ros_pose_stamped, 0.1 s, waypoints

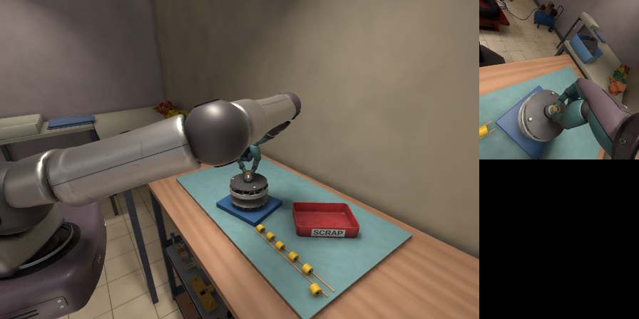R 567 180 153, 0 0 -100, -64 77 0, 4, tips 15 33 124, 15 60 126, 7 43 68, -9 40 61, -21 40 55. Base. Camera 273 -457 502, 35 84 -41, 92 -40 -3
pose: {position: {x: 0.5673, y: 0.1804, z: 0.1534}, orientation: {x: -0.339, y: 0.941, z: -0.001, w: 0.000}}
gripper: {position: 0.0041}
thumb: {thumb_x: 0.0149, thumb_y: 0.0327, thumb_z: 0.1242}
index: {index_x: 0.0155, index_y: 0.0602, index_z: 0.1258}
middle: {middle_x: 0.0066, middle_y: 0.0435, middle_z: 0.0684}
ring: {ring_x: -0.0095, ring_y: 0.0400, ring_z: 0.0606}
little: {little_x: -0.0207, little_y: 0.0401, little_z: 0.0550}
base: {forward: 0.0000, left: 0.0000, turn_left: 0.000}

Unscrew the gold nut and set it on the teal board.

pose: {position: {x: 0.5673, y: 0.1804, z: 0.1552}, orientation: {x: -0.418, y: 0.908, z: -0.001, w: 0.000}}
gripper: {position: 0.0000}
thumb: {thumb_x: 0.0169, thumb_y: 0.0496, thumb_z: 0.1186}
index: {index_x: 0.0180, index_y: 0.0443, index_z: 0.1205}
middle: {middle_x: 0.0066, middle_y: 0.0436, middle_z: 0.0631}
ring: {ring_x: -0.0104, ring_y: 0.0408, ring_z: 0.0564}
little: {little_x: -0.0211, little_y: 0.0410, little_z: 0.0513}
base: {forward: -0.0001, left: -0.0004, turn_left: 0.000}
